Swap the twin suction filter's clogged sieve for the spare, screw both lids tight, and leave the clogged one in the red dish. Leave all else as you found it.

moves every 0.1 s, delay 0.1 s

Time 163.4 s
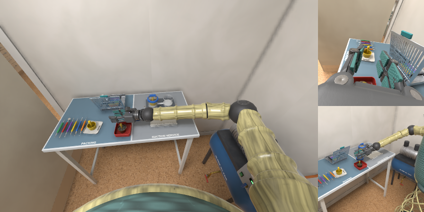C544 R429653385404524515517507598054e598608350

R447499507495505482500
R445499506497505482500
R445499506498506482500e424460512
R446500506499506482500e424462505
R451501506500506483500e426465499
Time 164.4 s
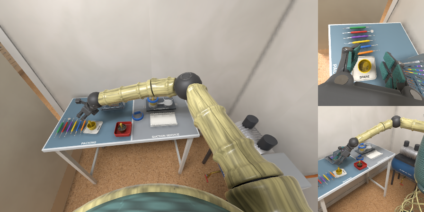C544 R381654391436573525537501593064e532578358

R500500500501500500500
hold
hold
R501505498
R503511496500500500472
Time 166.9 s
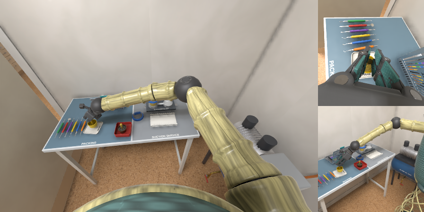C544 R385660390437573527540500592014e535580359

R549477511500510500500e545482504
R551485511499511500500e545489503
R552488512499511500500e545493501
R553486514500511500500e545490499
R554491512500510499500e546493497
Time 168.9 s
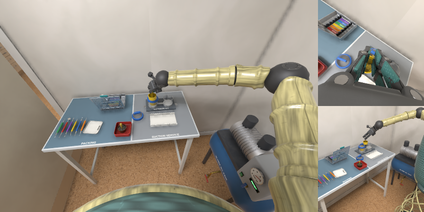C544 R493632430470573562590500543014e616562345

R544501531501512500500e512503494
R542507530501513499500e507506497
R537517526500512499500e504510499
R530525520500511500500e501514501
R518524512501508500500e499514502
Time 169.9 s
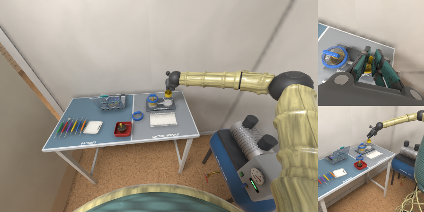C544 R521643450490573568599500514014e622569343

R500504500
R500509500
R499517499
R499524500e498515502
R500528500e498518502
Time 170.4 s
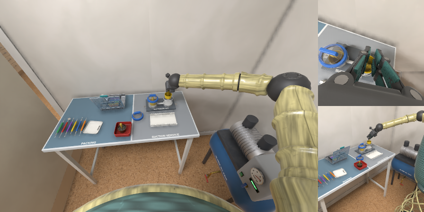C544 R521648450490573568599500514014e621570343

R500527500501500500500
R500523500
R500517500e498511502
R499512499e498509501
R499507499
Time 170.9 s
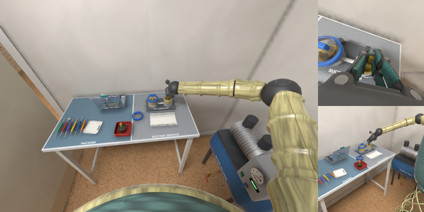C544 R522660450490573568599500514014e620577344

R500502500
hold
hold
R499500500500500500513
hold
hold
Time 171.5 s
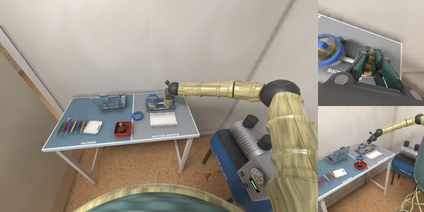C544 R522661450490572568599500514017e620579344

hold
R500497499
R500493499
R498485499499500500500e500492500
R495474498497500499500
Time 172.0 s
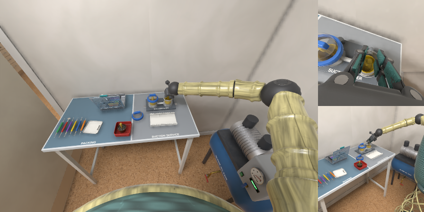C544 R521660450490572568599500514028e620578344

R489468494495500499500e495478502
R480468489493500499500e490478504
R471477484490500498540e480482509
R464487481487500498540e473486512
R459500478485500498540e466493515
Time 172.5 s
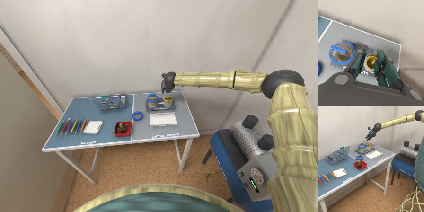C544 R513646446491579560599500514028e615568346

R457508477484500497540e461498516
R456513476484500497540e460502515
R457516476486500498540e460506514
R457518476486500498540e459510513
R458521476486500498540e458514512
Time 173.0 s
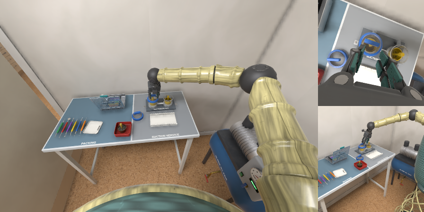C544 R491651433495593536599500514053e596568354

R458522476485500498540e456517511
R460522477485500498531e457520509
R463524479486500498500e459522507
R467527482489500498500e463522504
R474525486492500499500e471518502
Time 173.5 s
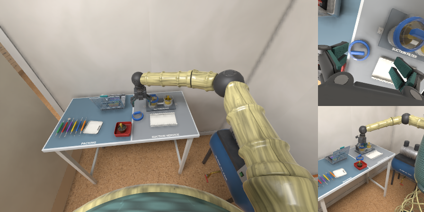C544 R469663421499600509599500514112e573577360

R484519491495500499500e480513501
R493512495e491509500
R497505498
hold
hold
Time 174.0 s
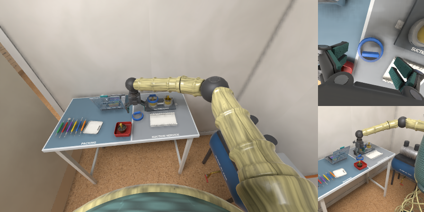C544 R460672416500600500599500514112e563584360

hold
R501507499
R500515499
R500524499
R499528500e496519499
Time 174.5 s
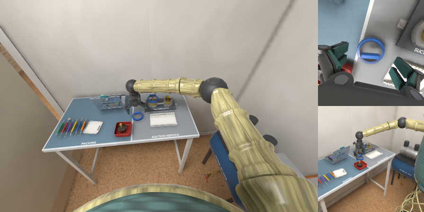C544 R460676416500600500599500514112e563585360

R499525500
R500519500
R500510500
R500507499
hold
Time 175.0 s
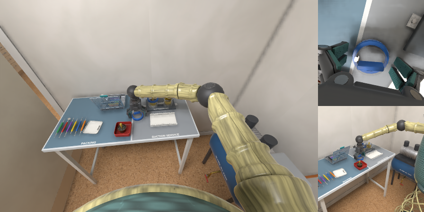C544 R460686416500600500599500514112e561592360

hold
R500500499500500500460
R500499499500500500460
R499499500500500500460
R499500500500500500460
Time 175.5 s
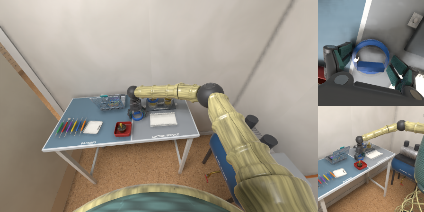C544 R460687416500600500599500514091e561592360

R500501500500500500490
R500500500500500500490
R500500500500500500490
R500495500
R501488500
R503474500e507488501
R508462500e514483501
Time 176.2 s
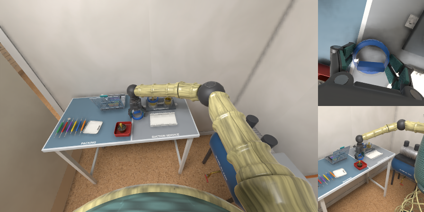C544 R461683416500600500599500514090e561590360

R517456502e522475500
R526458502e528475499
R536463504e535477497
R544472505e539483495
R549479508e541487493
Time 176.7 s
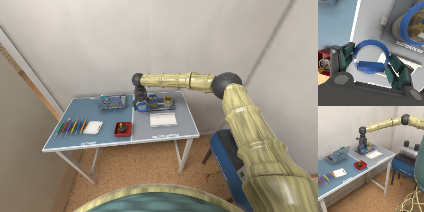C544 R474663417500600501599500514090e575579360

R550484511e539491492
R549486517e533491492
R547488522e528493492
R543487529e520497494
R540487534
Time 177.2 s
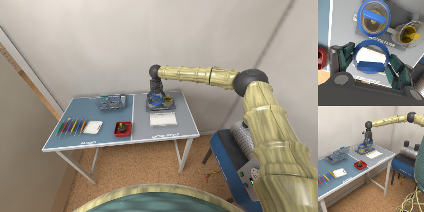C544 R500654426500600500599500514090e594573355

R537491537
R533496539e498502501
R528507536e495511502
R522517530
R514520519
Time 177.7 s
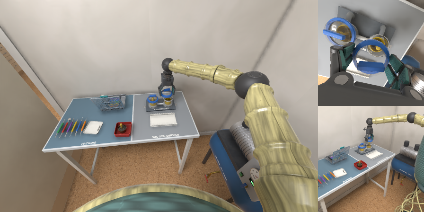C544 R519654445500600499599500514090e596576355

R507517509
R502509503
hold
hold
hold
R499503500
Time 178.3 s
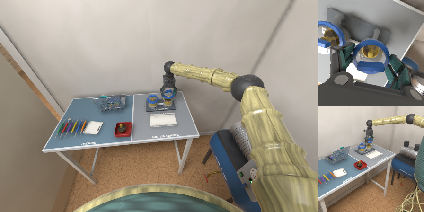C544 R522660449500600500599500514090e594579355

R499507499
R500511499
R500513500
R499512500
R499509500
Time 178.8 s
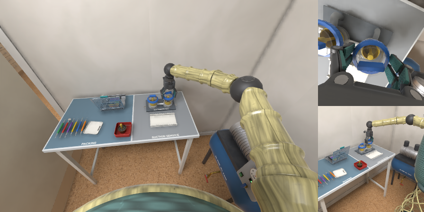C544 R522665449500600500599500514090e593581355

R500505500
R500503499
hold
R499502500500502500500
R499502500500509500500e500505500
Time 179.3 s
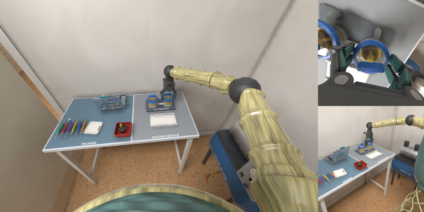C544 R522668449500600500599500514090e593582356

R499501500500519500500
R499501500500533500500
R499501500500545500500e499499500
R499501500500550501500
R499501501500550501500e499499500
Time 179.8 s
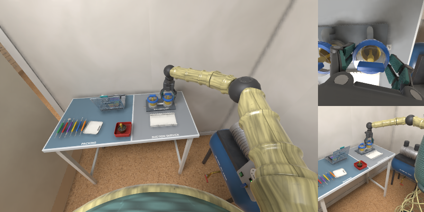C544 R522668449500600500595500468090e592582356

R499501501501550501500
R499501501501551501500e501498500
R499501501501551501500e502502500
R499501501501551501500
R499501501501551501500e499498500
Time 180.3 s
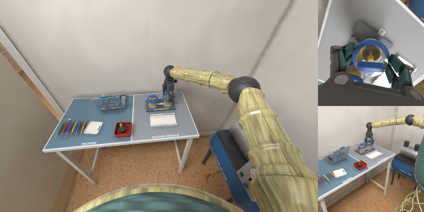C544 R522667449501600500529499404090e592581356

R499501501501551500500
R499501502501550501500e499497501
R499502502501550501500e501501500
R500502502501551500500
R500502502501551500500e499498501
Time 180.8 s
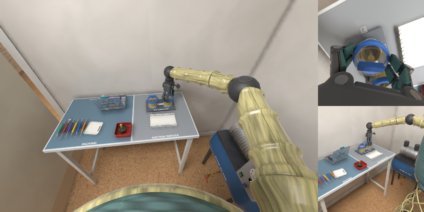C544 R522669449500600499439500421090e592581356

R500502502501551500500
R500502502501550500500e499496500
R500502502501550500500
R500502502501551500500e499498501
R500502502500551500500
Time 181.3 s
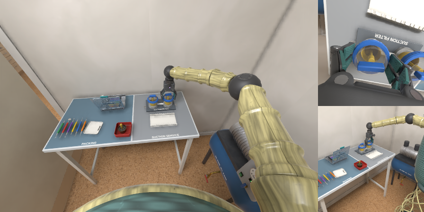C544 R522668449500600500400500504090e591578356

R500502502500550500500e498497500
R500502501501551500500
R500502501501551500500e501497499
R501502501500550501500
R501502501500551501500e499496500
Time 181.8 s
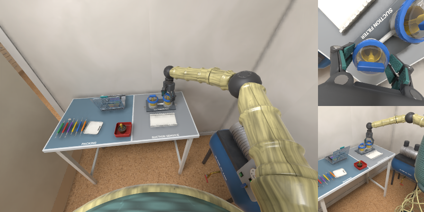C544 R522669449501600500446500584090e590576357

R500502501501551500500e500496499
R500502501501542500500
R500502501501532500500
R500502500501519500500
hold
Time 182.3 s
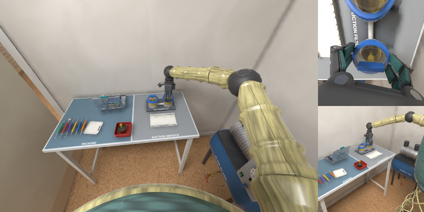C544 R522669449500600499525500597090e589573357

hold
R501502500501500500514
hold
R500501500
hold
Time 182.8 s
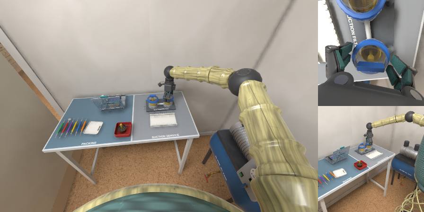C544 R522669449500600500531500595104e589573356

R499499500500499500500
R500500500500491500500e501503500
R500500500500479500500
R500500500500466500500e502506500
R499499500500456500500
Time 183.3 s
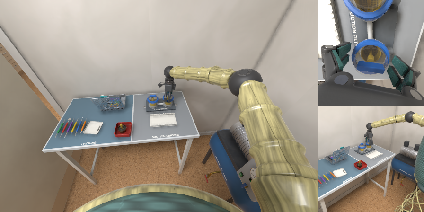C544 R522669449500600500517500599104e589573356

R499500499500451499500
R500499500500450499500
R500500500500450500500e504509499
R500500500500449500500
R501501500500450500500e504508499
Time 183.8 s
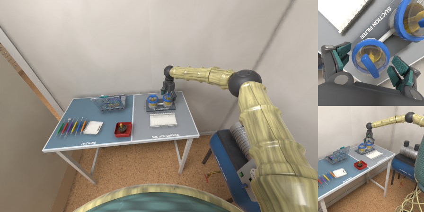C544 R522668449500600500433500575104e590575356

R499498500500450500500
R499500499500450499500e501505500
R499500500501449499500
R501501500500449500500
R501499500500450500500
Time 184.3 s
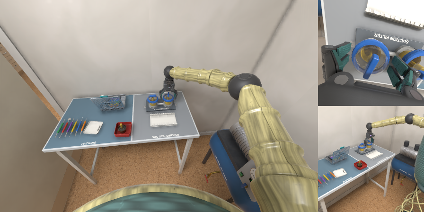C544 R522669449500600500401500489104e591578356

R500500499500450499500
R499499500500450499500
R499500500500450500500
R500500500500450500500
R500500500500449500500
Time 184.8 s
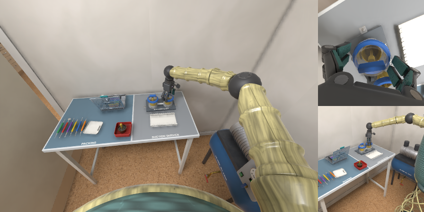C544 R522668449500600500451500413104e591577356

R499499500500449500500
R499500500500450500500
R499500500501450499500
R500500500501450499500
R500499499500458500500
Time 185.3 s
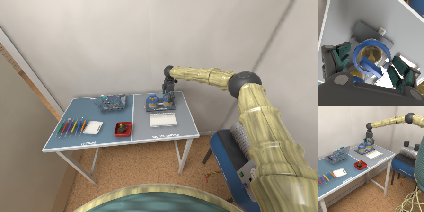C544 R522669449500600500543500410104e590576356

R500499500500468500500
R500499500500481500500
Re507527497
hold
R502503500500501500460
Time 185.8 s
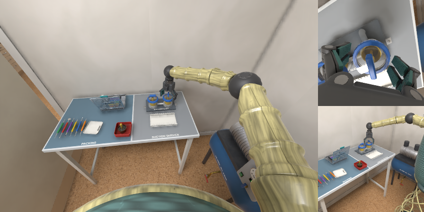C544 R521668449500600500581500442104e592580356

R499499501500500500460
R498500499500500500460
R498499499500500500460
R499499499500501500490
R499500499500510500490
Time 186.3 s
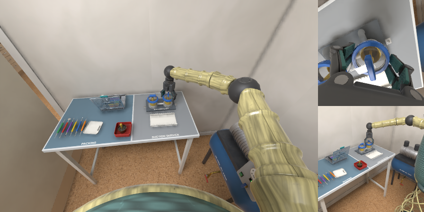C544 R522669449500600500581500442090e592582356

R499500499500521500490
R498500499500534500500e499499500
R498500499500545500500e499500500
R498500500500550501500
R498500500500552501500e500499500
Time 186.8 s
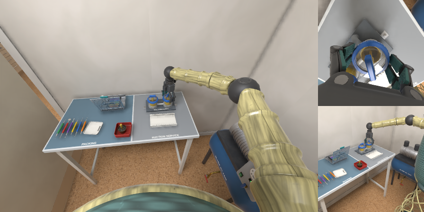C544 R522670449500600500545500411090e592583356

R497500500500552500500
R497500501500552500500e498498500
R497500501501552501500
R497500501501553501500e499498501
R497500502500552500500
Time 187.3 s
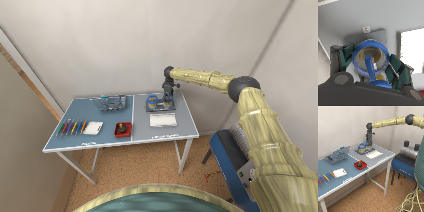C544 R522670449500600500452500412090e591581356

R497500502500552500500
R497500502501552501500
R498500503501552501500
R498500503501552501500
R498500503501552500500e488477502
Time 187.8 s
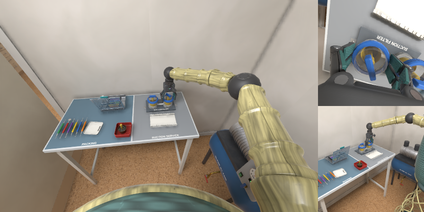C544 R522670449500600499401500490090e590577357

R499500503501552500500
R499500503501552501500
R499500503501552501500e496493501
R500500503501553501500
R500500502501553501500e496493501
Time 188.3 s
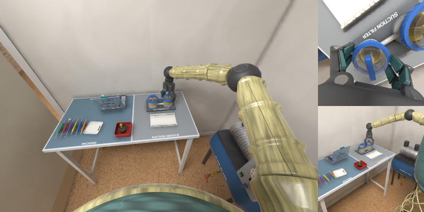C544 R522670449500600500435501576090e586568357

R500500502501552500500
R500500502501551500500e496493500
R500500501501540500500
R500500501501527500500
R500500501501515500500
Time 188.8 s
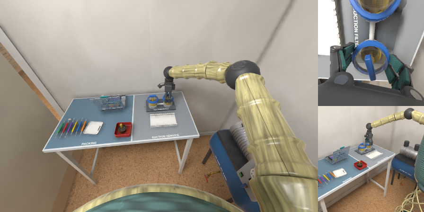C544 R521670449500600499518501598090e583565357

hold
hold
R499500501500506500518
hold
hold
